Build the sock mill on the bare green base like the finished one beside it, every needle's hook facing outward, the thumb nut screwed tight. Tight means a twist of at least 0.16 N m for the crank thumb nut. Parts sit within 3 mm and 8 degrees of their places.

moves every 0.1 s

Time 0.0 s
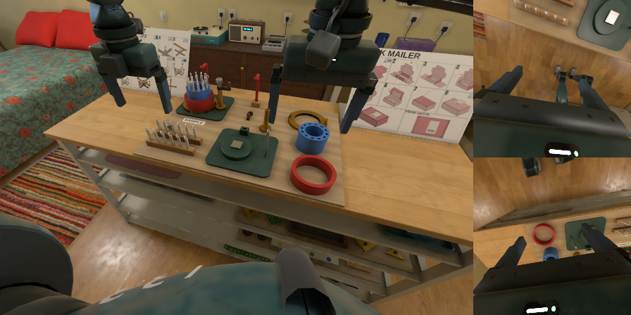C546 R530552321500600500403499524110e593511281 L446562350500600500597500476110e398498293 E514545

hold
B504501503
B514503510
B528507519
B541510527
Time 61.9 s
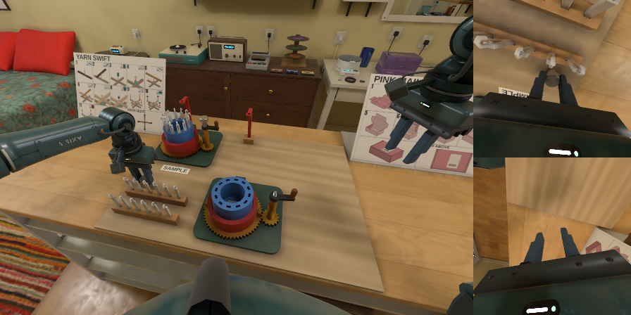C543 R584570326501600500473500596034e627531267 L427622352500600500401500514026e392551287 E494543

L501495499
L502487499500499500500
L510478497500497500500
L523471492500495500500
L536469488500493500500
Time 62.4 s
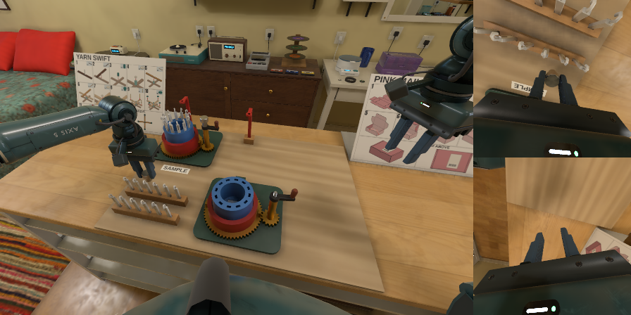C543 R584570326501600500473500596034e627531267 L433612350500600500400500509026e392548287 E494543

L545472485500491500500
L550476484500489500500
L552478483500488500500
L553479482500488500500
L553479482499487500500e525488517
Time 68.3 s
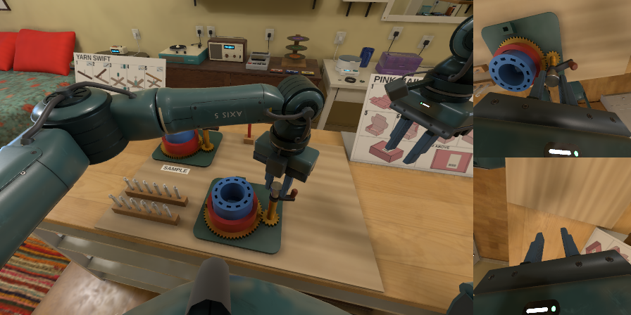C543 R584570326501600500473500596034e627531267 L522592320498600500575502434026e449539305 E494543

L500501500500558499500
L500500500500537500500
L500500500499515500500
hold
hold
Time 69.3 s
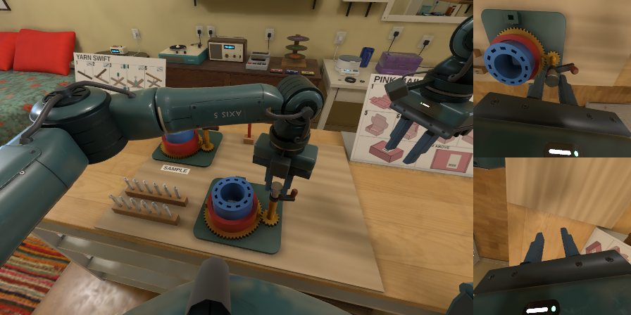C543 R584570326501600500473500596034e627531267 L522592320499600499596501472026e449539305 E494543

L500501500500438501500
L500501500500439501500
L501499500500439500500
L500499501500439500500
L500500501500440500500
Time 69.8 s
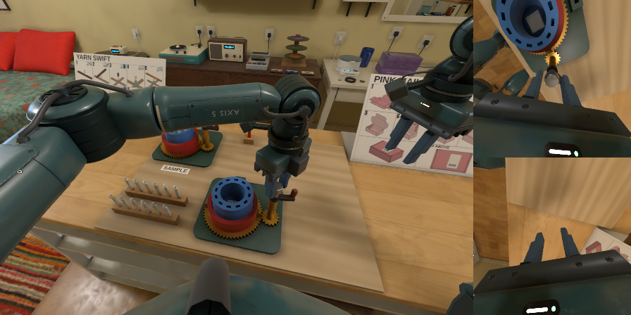C543 R584570326501600500473500596034e627531267 L522592320500600498568501573035e448538305 E494543

L500501500500440500500
L500500500500439501500
L500500500500439501500
L500500500500439501500
L500500500500439500500e497501500
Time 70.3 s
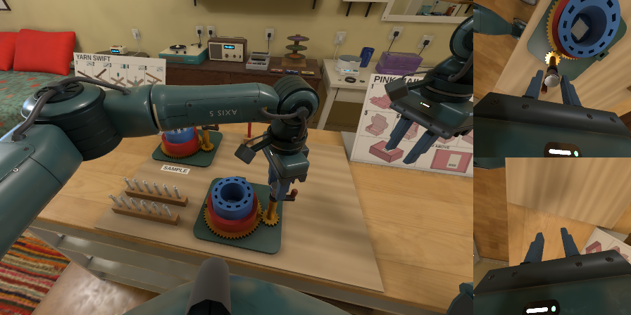C543 R584570326501600500473500596034e627531267 L522592320501600499466501594035e447537305 E494543

Re500497499 L500500500500439500500
L500500500500439500500
L500500500500440501500
L499500500500439501500
L500500500500439501500
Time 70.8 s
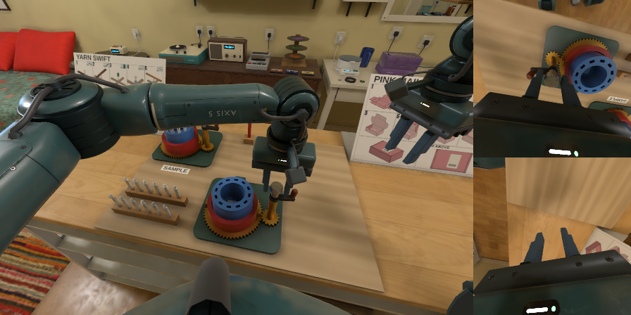C543 R584570326501600500473500596034e627530267 L522592320501600501401501511035e447536305 E494543

L500500500500439501500e503501500
L500500499500440501500
L500500500500440500500
L500500500500439500500
L500500500500439501500
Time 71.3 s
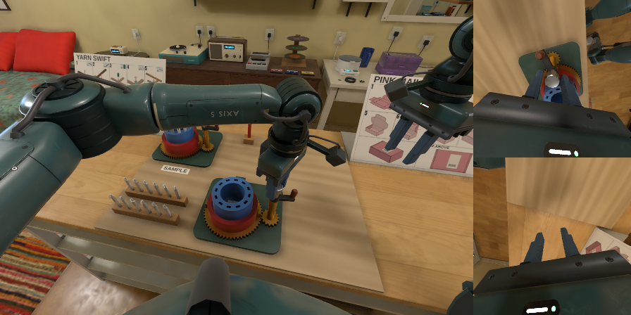C543 R584570326501600500473500596034e627530267 L522593320500600502445501417035e448536305 E494543

L500500500500443501500
L500500500500464500500
L500500500500486500500
hold
hold
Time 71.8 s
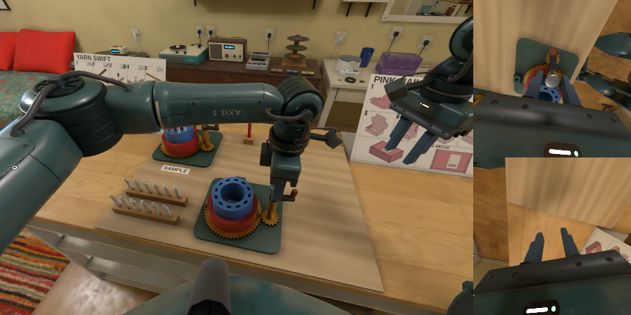C543 R584570326501600500473500596034e627530267 L522592320499600501485501401035e448535305 E494543

L500500500500525500465
L500500500500550500500
L500500500500560499500
L500501500500560499500
L500501500500561499500
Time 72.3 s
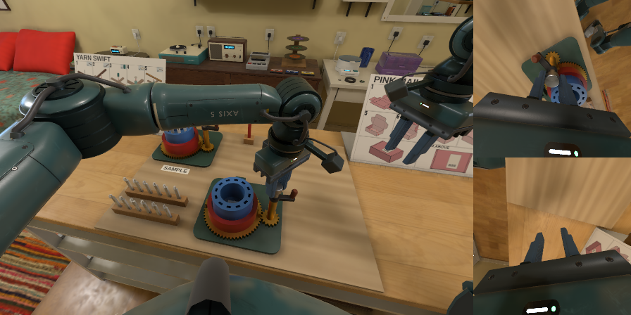C543 R584570326501600500473500596034e627530267 L522592320500600502414501449026e448536305 E494543

L500501500500561499500
L500501500500561499500
L500501500500561499500
L500501500500561499500
L500501500500560499500
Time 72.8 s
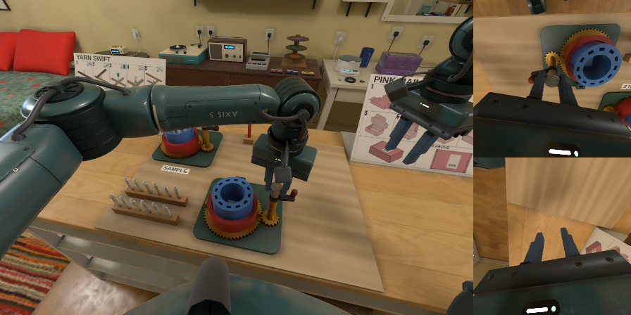C543 R584570326501600500473500596034e627530267 L522593320501600501416500554026e447537305 E494543

L500501500499560498500
L500501500499561498500
L500501500499561499500
L500501500499561499500
L500501500499561499500
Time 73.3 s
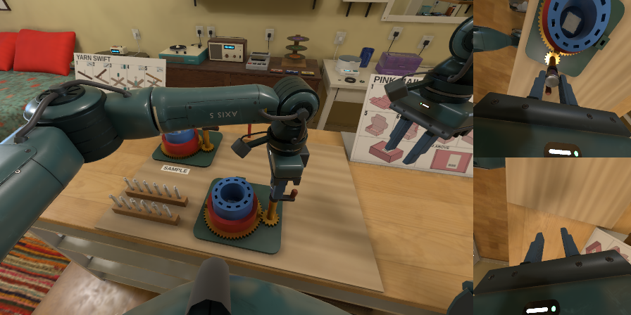C543 R584570326501600500473500596034e627530267 L522593320501600500510500599026e447538305 E494543

L500501500499561499500
L500501500499561500500
L500501500499561500500
L500501500499560500500
L500501500499561500500
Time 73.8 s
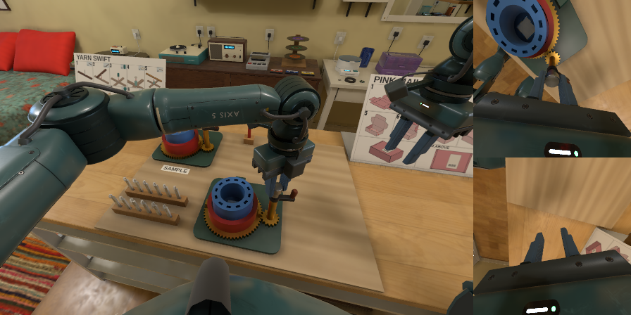C543 R584570326501600500473500596034e627530267 L522593320500600499593501536026e448539305 E494543

L500501500499561500500
L500501500500561500500
L500501500500561500500
L500501500500561500500
L500501500500561499500
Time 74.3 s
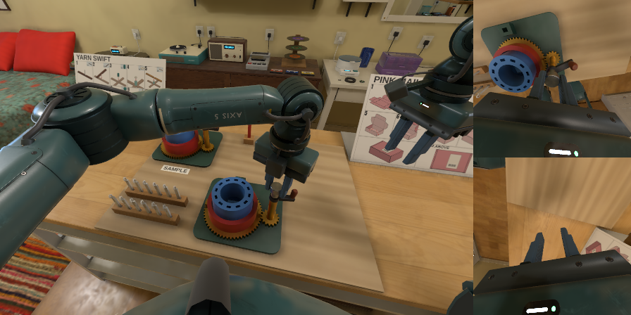C543 R584570326501600500473500596034e627530267 L522593320498600500574501433026e449539305 E494543

L500501500500557499500
L500501500500537500500
L500501500499514500500
hold
hold
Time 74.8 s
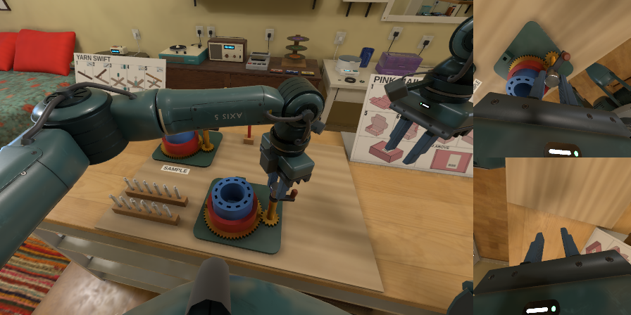C543 R584570326501600500473500596034e627530267 L522593320498600501538501408026e449539305 E494543

L500501500500475500510
L500501500500451500509
L500500500500440500500
L500499500499439500500
L501499500500439500500
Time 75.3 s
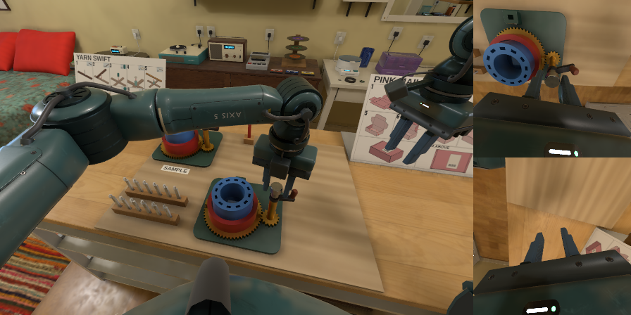C543 R584570326501600500473500596034e627530267 L522593320499600499596501472035e449539305 E494543

L501500500500439501500
L500500500500439501500
L500500500500440500500
L500500500500440500500
L500500500500439500500
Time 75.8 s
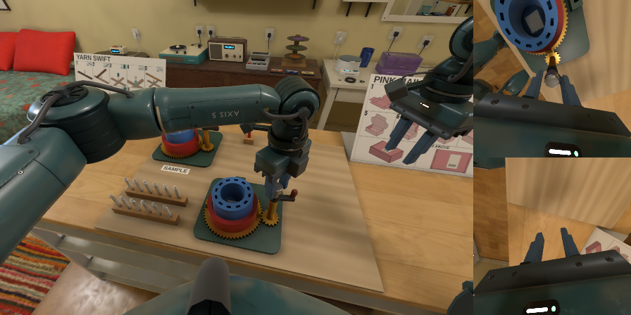C543 R584570326501600500473500596034e627530267 L522593320501600498569501573035e448539305 E494543

L500500500500439501500e497503500
L500500500500439501500
L500500500500440501500
L500500500500439500500
L500500500500439500500
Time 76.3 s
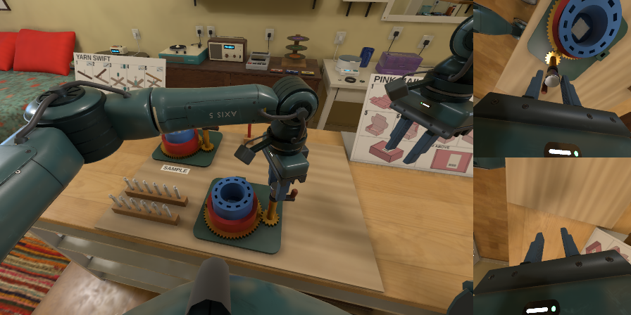C543 R584570326501600500473500596034e627530267 L522593320502600499466501594035e447539305 E494543

L499500501500439501500
L500500500500439501500
L500500500500439501500
L500500500500440501500
L500500500500439501500
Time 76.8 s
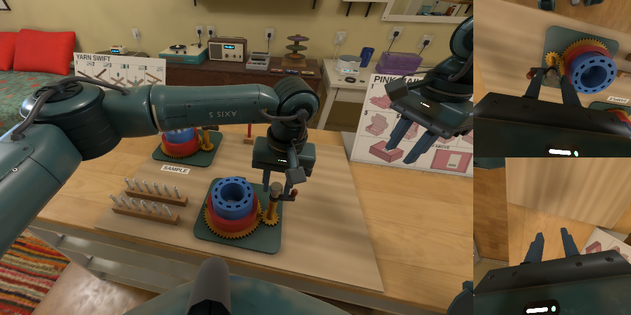C543 R584570326501600500473500596034e627530267 L522593320501600501401501512035e447537305 E494543

L500500500500439500500
L500500500501439500500
L499500500500439501500
L500500500500439501500
L500500500500439501500
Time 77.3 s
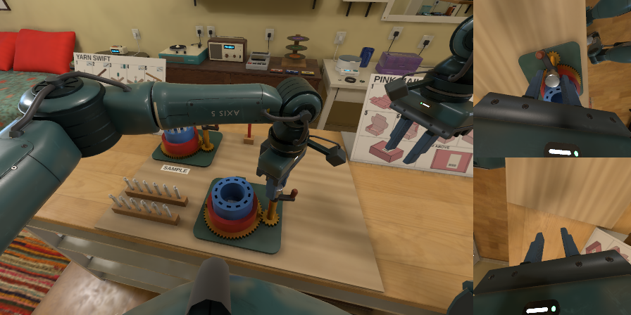C543 R584570326501600500473500596034e627530267 L522593320499600502445501417035e448536305 E494543

L500500499500444500500
L500500499500464500500
L500500500
hold
L500500500500500500500
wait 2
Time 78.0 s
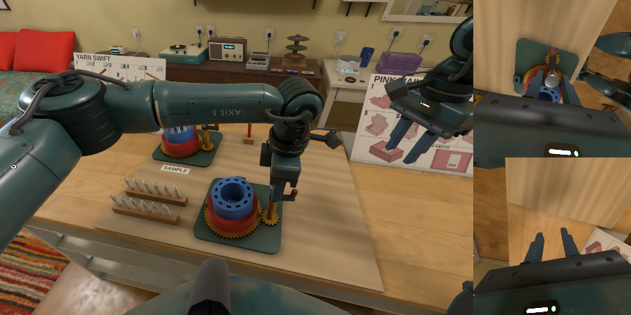C543 R584570326501600500473500596034e627530267 L522593320499600502485501401035e448535305 E494543

L500500500500525500465
L500500500500549500500
L500500500500560500500
L500500500499560499500
L500500500499561499500
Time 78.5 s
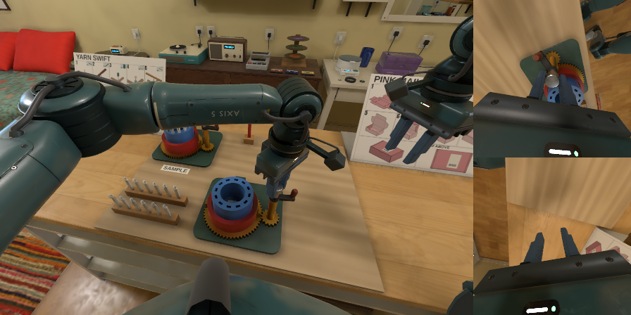C543 R584570326501600500473500596034e627530267 L522593320500600502420501440026e448536305 E494543

L500500500500561499500
L500500500500561499500
L500500500500561499500
L500500500500561499500
L500500500500560499500
